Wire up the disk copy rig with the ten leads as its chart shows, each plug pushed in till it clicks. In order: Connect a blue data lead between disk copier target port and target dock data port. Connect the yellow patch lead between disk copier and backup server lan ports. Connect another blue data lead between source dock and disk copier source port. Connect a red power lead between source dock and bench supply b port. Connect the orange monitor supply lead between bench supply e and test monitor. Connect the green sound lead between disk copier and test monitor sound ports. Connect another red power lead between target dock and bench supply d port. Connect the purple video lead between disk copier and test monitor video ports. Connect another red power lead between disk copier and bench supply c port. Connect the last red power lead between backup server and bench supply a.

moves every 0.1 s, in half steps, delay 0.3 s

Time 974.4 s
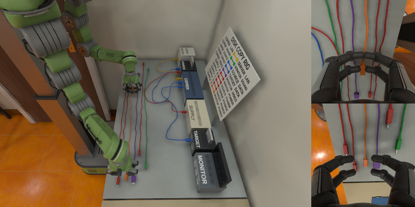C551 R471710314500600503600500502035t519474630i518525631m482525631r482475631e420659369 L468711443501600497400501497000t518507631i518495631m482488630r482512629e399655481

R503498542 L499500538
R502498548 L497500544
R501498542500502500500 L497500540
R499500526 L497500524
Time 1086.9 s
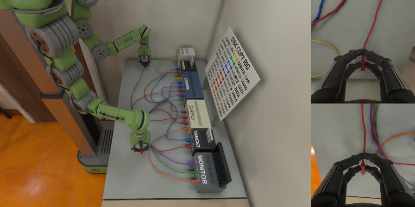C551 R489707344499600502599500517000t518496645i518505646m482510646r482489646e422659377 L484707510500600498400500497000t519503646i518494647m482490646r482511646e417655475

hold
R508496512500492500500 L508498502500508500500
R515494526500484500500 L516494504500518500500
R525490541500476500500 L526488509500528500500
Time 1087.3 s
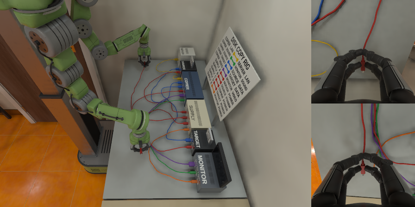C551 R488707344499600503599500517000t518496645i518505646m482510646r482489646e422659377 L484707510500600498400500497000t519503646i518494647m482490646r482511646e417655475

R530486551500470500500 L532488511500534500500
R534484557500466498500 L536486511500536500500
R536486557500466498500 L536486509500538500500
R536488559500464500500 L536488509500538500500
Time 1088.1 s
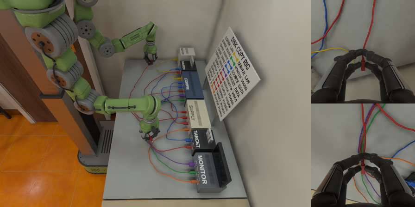C551 R500703362498600501585501553000t518496645i518505646m482510646r482489646e428659376 L496703513498600498408499538000t519503646i518494647m482490646r482511646e430653481

R536498557500464498500 L538500511500540500500
R536500557500464498500 L538500509500540500500
R534500559502464500500 L536498509500538500500
R534500557502464500500 L536498509500538498500
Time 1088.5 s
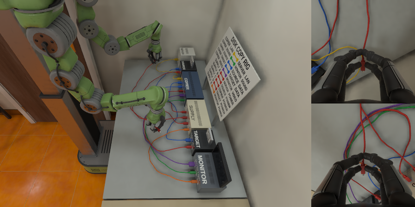C551 R508703375499600501568500573000t518496645i518506646m482510646r482489646e435658377 L504703515498600498422499562000t519503646i518494647m482490646r482511646e437651485

R536500557502466498500 L536500511500538498500
R536500557500466498500 L536500511500538500500
R534500557500464498500 L536500509500538500500
R534500557502464498500 L536500509500538498500
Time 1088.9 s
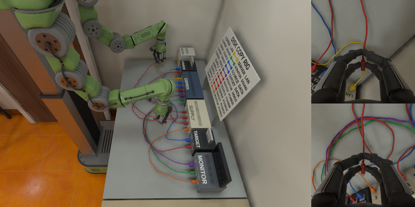C551 R516703387498600500547501588000t518497645i518505646m482510646r482489646e443656380 L512703518497600499443500582000t519503646i518494647m482490646r482511646e445649488

R536500557502464498500 L536500509500538498500
R536500557500466498500 L536498509500538500500
R534500557500466498500 L536498509500538500500
R539508549502470498500 L540506509500534498500
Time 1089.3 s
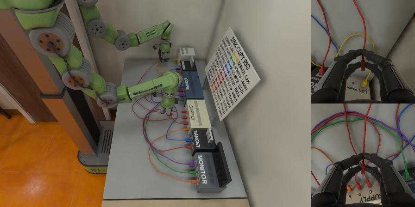C551 R524704399499600500523500597000t518497645i518505646m482510646r482489646e452653384 L520704520497600499468500595000t519503646i518494647m482490646r482511646e452646490

R543516537502476498500 L544516507500528498500
R537522521 L540520505500518498500
R530520507500496498500 L532520501
R514512498 L516512498
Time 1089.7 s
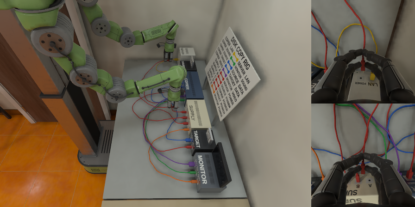C551 R532705410499600500502500600000t518497645i518505646m482510646r482489646e458650388 L528704522496600499491500600000t519503646i518494647m482490646r482511646e458643492

L504502498502500498500
R496498496502500498500
hold
hold
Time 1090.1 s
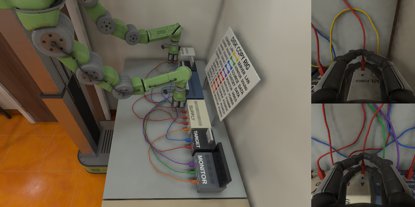C551 R538709413499600499496501600000t518497645i518505646m482510646r482489646e464647390 L535709523496600500499500600000t519503646i518494647m482490646r482511646e465640494

hold
hold
R500498498
R500498498 L498498496
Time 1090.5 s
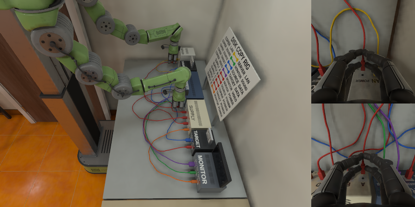C551 R538709413500600500495500600000t518497645i518505646m482510646r482489646e464647390 L535709523497600500499500600000t519503646i518494647m482490646r482511646e465640494

hold
L498496498
hold
hold
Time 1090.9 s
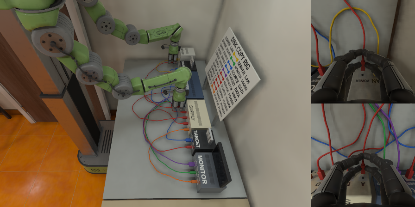C551 R538709413500600500496500600000t518497645i518505646m482510646r482489646e464647390 L535709522497600500499500600000t519503646i518494647m482490646r482511646e465640494

hold
L498498498
hold
R498498498 L498498498
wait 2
R502498498500500504500 L502498498500500502500
R506498498500500508500 L504498500
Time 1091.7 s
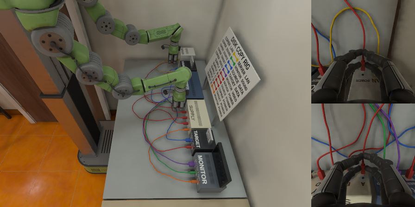C551 R538709413500600500496500600000t518497645i518505646m482510646r482489646e464647390 L535709522497600500499500600000t519503646i518494647m482490646r482511646e465640494

R510498498500500508500 L508498500
R508500498 L508500498
R508498498500500500500 L510498498
R508498498 L508498498
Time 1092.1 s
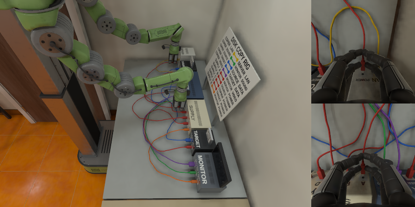C551 R540709413495600500496500600000t518497645i518505646m482510646r482489646e468644391 L536709523496600500499500600000t519503646i518494647m482490646r482511646e467639495

R508496498 L508496500
R508498498 L508496500
R512498498 L512496500
R514498498 L514496500
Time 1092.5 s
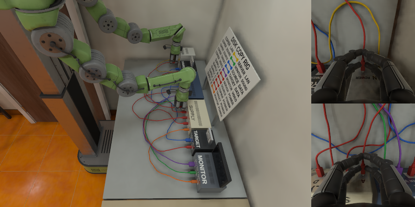C551 R542709413495600500496500600000t518497645i518505646m482510646r482489646e470643391 L538709523496600500499500600000t519503646i518494647m482490646r482511646e469638495

R516498498 L516498500
R518498499 L518496501
L516496500
hold
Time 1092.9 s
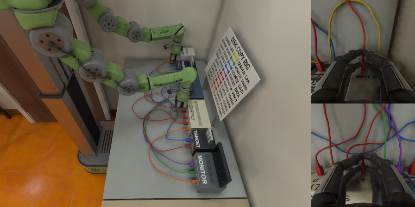C551 R543709413495600500496500600000t518497645i518505646m482510646r482489646e472641392 L539709523496600500499500600000t519503646i518494647m482490646r482510646e471636496

hold
R502498498 L502498500
R498498498t500529479i500457464m500455465r500547464 L498498500i500547459m500546464r500455465
R498500498t500521486i500467476m500464476r500538475 L496498500t499477484i500537473m500537476r500464477
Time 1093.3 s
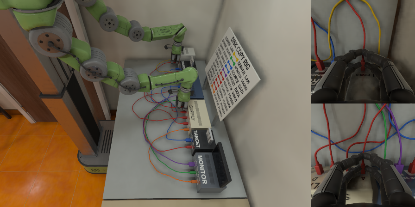C551 R544709413495600500496500600000t518497645i518505646m482510646r482489646e473641392 L540709523496600500499500600000t519503646i518494647m482490646r482510646e472635496

Rt500502496i500490493m500486493r500515492 Lt499497495i500513491m500514493r500486493
R498498498t500489501i500509500m500504500r500497499 Lt499512500i500492499m500496500r500504500
Rt500487502i500511501m500507501r500494500 Lt500513501i500488500m500494501r500506501
Rt500490502i500512502m500507500r500494500 Lt500514502i500486501m500493501r500506501
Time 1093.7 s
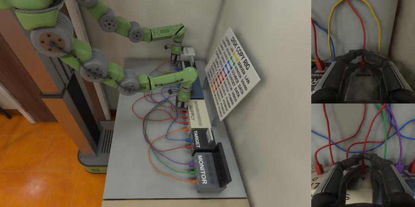C551 R544709413495600500496500600000t518496645i518505645m482510646r482489646e472642392 L540709523496600500499500600000t519504646i518494647m482489646r482511646e471636495

Ri500507502m500506501r500495501 Lt500506501i500491501r500505501
Rm500502501r500499501 Lt500501500i500498500m500498500r500502500
R494496498m500499500 L496494498t500498500
R492480498 L494478498m500501499
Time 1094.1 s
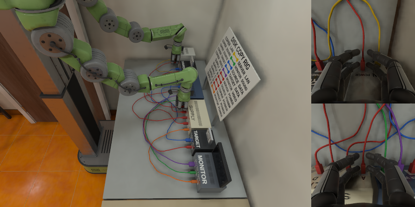C551 R544709413495600500496500600017t518483646i518516646m482517646r482483646e472642392 L540709523496600500499500600020t518518647i518483646m482483647r482516646e470636496

R486460500t500497501i500503500m500502500r500497500 L486460498t500503500i500497500m500498500r500504500
R462448497m500503500 L460448493m500497500r500503500
R432448496t500497500 L432448488
R410450495t500494500i500506500m500506500r500494500 L410448483t500505500i500494500m500494500r500505500
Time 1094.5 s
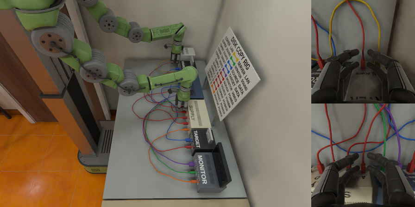C551 R543705413496600500496500600018t518483646i518517647m482517646r482483647e470643391 L539705523496600500499500600018t518517647i518483646m482483646r482518646e469637495

R402452495t500498500i500502500m500502500r500498500 L403450481t500503500i500497500m500497500r500503500
R402456495t500494500i500507500m500506500r500494500 L405454481t500507500i500492500m500492500r500508500
R410460495t500498500i500502500m500502500r500498500 L412460483t500502500i500498500m500497500r500503500
R430470496t500493500i500507500m500507500r500493500 L430470486t500507500i500493500m500493500r500507500
